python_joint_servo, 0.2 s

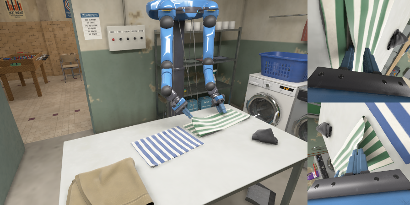R joints 28 23 56 48 -68 165, 630 -331 933, 55 48 -68, -23 -70 -68, 2. L joints -33 14 59 -38 -40 -33, 585 -5 867, 70 2 -71, 71 2 71, 26. Torso joints 835. Base. Camera 1490 -947 1476, -85 36 -39, 40 92 -3
right.servo_j([0.483, 0.405, 0.982, 0.834, -1.179, 2.877])
right.gripper.move(0.002)
left.servo_j([-0.573, 0.240, 1.028, -0.669, -0.696, -0.577])
left.gripper.move(0.026)
torso.move(0.835)
base.move(0.000, 0.000, 0.000)

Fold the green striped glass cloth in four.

right.servo_j([0.483, 0.404, 0.983, 0.833, -1.179, 2.876])
right.gripper.move(0.000)
left.servo_j([-0.540, 0.196, 1.090, -0.651, -0.706, -0.603])
